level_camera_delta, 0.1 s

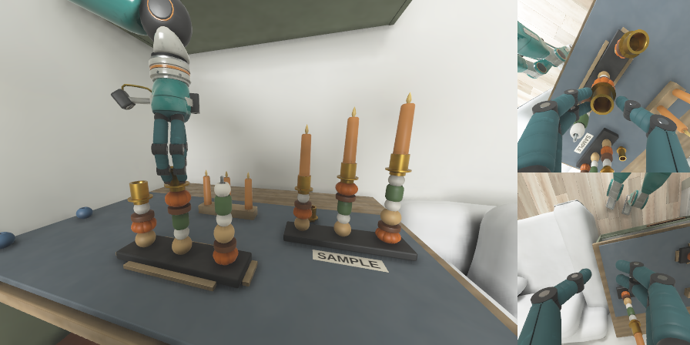R 254 -47 56, 1 100 0, -91 1 42, 34, tips 0 -26 146, 12 25 147, -12 25 147. L -145 57 304, -1 100 -2, -23 1 97, 33, tips 0 26 146, 12 -24 146, -12 -24 147. Base. Head 46 11. Camera 247, 0 19 98, 100 0 0

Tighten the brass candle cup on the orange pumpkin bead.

R500500500500500500499t500501500i500500500m500500500 L499500500501446500501t500500500i500500500m500500500
